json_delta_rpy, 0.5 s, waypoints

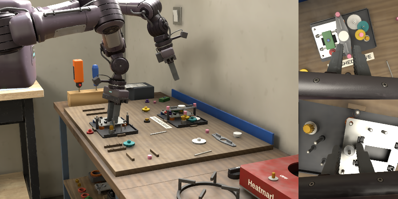R 406 71 54, -16 -7 -98, -42 91 0, 26. L 670 116 200, 34 -6 -94, -18 -98 0, 16. Base. Camera 222 -1383 487, 21 95 -24, 98 -22 -1

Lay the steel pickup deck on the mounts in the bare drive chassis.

{"right": {"position": {"x": 4.5, "y": -6.2, "z": 18.6}, "rotation": {"roll": -0.1, "pitch": -0.1, "yaw": 0.5}, "grip": 0.23}, "left": {"position": {"x": -0.6, "y": 1.0, "z": 0.3}}, "base": {"forward": -0.1, "left": 0.0, "turn_left": 0.0}}
